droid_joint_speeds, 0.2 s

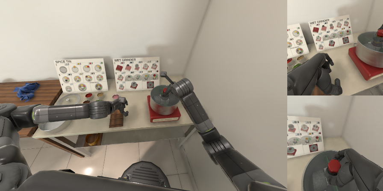R joints 37 14 -33 108 8 -94 74, 534 -84 210, 21 37 -90, 87 -49 0, 51, tips 16 13 124, 24 78 125, 7 79 125, -10 43 56, -22 42 51. L joints 63 62 -88 132 24 -60 110, 406 150 161, 12 -46 -88, -97 -26 0, 29, tips 16 -16 107, 16 -77 108, 6 -43 74, -10 -40 66, -21 -39 59. Torso joints 389. Base. Head 7 47. Camera 71 11 661, 68 8 -73, 12 -99 0

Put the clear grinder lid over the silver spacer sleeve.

[-0.02, 0.00, -0.01, -0.01, -0.01, 0.03, 0.00, 0.46, -0.002, -0.122, 0.020, 0.007, 0.066, 0.009, 0.001, 0.063, 0.014, 0.000, 0.000, 0.000, 0.000, 0.000, 0.000, 0.00, 0.00, 0.00, 0.00, 0.00, 0.00, 0.00, 0.69, 0.000, 0.000, 0.000, 0.000, 0.000, 0.000, 0.000, 0.000, 0.000, 0.000, 0.000, 0.000, 0.000, 0.000, 0.000, 0.000, 0.000, 0.000, 0.00, 0.00, 0.00]
